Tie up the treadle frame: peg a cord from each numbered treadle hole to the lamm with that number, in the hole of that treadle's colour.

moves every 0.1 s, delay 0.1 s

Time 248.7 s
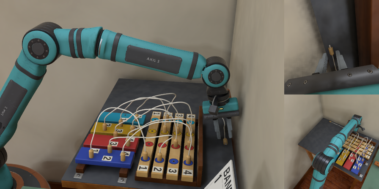C526 R571658491521597493404522516027

hold
R499501500
R499499500500500499474
hold
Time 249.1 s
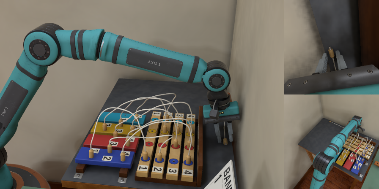C526 R571661490521597493404522516026

hold
hold
R499497500
R499490500
R499481500
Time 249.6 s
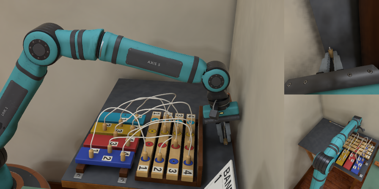C526 R571660490522597493404523516013

R498472501
R498471501
R499478501
hold
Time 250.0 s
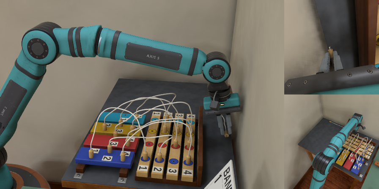C526 R571652490522597493404523516013

hold
hold
hold
R499485500501502500500
R498471501503505500500
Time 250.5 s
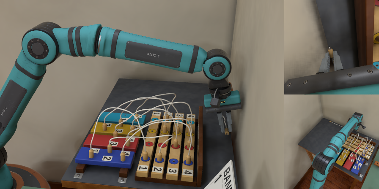C526 R571650490522597493404523517013

R493458504505510500500
R488455509507515500500
R480463515508518500500
R474475520509520499500
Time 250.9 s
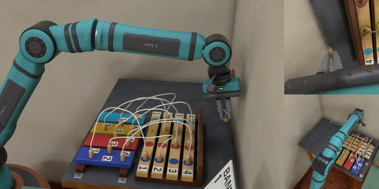C526 R569637492521598496407521531013

R469486524509520498500
R467492526509521497500
R466495527509521497500
R466497528509521496500
